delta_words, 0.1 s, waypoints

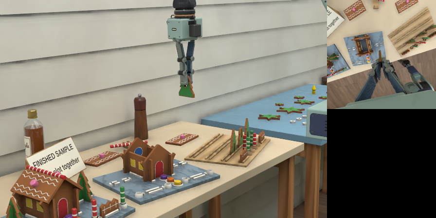R 63 247 1551, 1 100 1, 71 -1 71, 7. Base. Camera 549, -1 22 98, 100 3 0

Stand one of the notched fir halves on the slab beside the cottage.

R left 40 up 1 near 23 ccw 10 open 1 B500500500
